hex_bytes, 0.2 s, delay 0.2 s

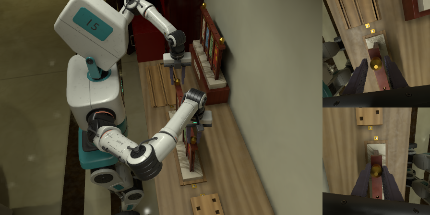R 83 958 637, 0 100 0, -100 0 3, 27. L 31 958 992, 0 100 0, 100 0 2, 42. Base. Camera 2029, -4 76 65, 100 6 0

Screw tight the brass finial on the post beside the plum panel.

800800800800800800ACB8038047FE800800800FFF800800800
